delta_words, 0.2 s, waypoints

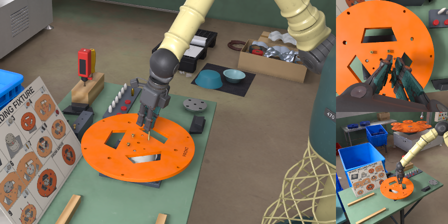R -7 759 1204, -18 98 11, 54 1 84, 10. Base. Camera 911, 4 51 86, 100 -9 0

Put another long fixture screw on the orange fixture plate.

R down 5 near 1 tipaway 0 close 10 B500500500
